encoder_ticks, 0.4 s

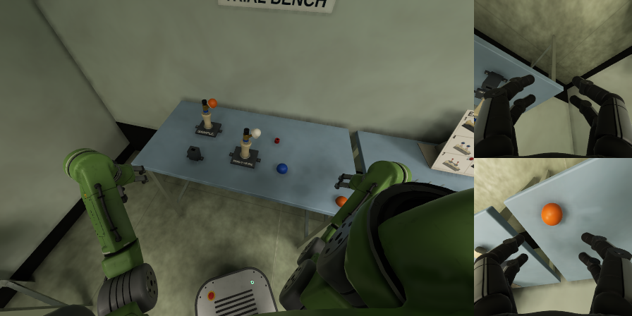R joints 61 -15 44 92 47 -123 -56, 311 -567 920, 24 -29 -93, 76 64 0, 90, tips 18 -53 147, 18 53 147, -18 53 147, -18 -53 147. L joints 10 -19 65 82 47 -130 -43, 532 279 1000, 42 6 -90, -17 99 -1, 59, tips 18 38 147, 18 -37 147, -18 -38 147, -18 38 146. Torso joints 730. Base. Head -15 52. Camera 101 -12 1571, 60 -16 -78, -26 -97 0
2737,1872,2553,3094,2584,644,1408,90,18,-53,147,18,53,147,-18,53,147,-18,-53,147,2159,1832,2788,2985,2583,572,1559,59,18,38,147,18,-37,147,-18,-38,147,-18,38,146,730,0,0,2048,1877,2638

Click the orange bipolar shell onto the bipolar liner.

2736,1866,2557,3100,2586,640,1411,90,18,-53,147,18,53,147,-18,52,147,-18,-52,147,2164,1831,2788,2987,2586,572,1555,59,18,37,147,18,-38,147,-18,-38,147,-18,37,147,730,0,-2,2049,1879,2637
